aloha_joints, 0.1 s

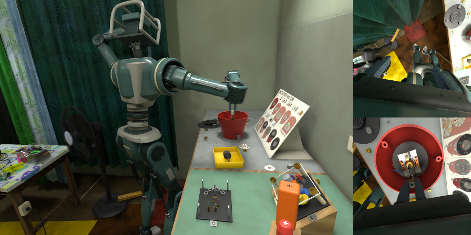R joints 51 66 -51 110 -103 98 7, 416 -337 174, 0 0 -100, 52 -86 0, 14. L joints 6 131 41 114 -31 104 -133, 247 252 523, 0 0 -100, 0 -100 0, 110. Torso joints 470. Base. Camera -627 -983 541, 64 70 -30, 72 -69 -8
[0.105, 2.292, 0.717, 1.997, -0.537, 1.820, -2.327, 1.00, 0.893, 1.145, -0.886, 1.915, -1.800, 1.705, 0.117, 0.13, 0.470, 0.000, 0.000, 0.000]

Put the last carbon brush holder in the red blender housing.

[0.105, 2.291, 0.716, 1.998, -0.537, 1.820, -2.327, 1.00, 0.877, 1.127, -0.903, 1.890, -1.830, 1.671, 0.056, 0.10, 0.471, 0.000, 0.000, 0.000]
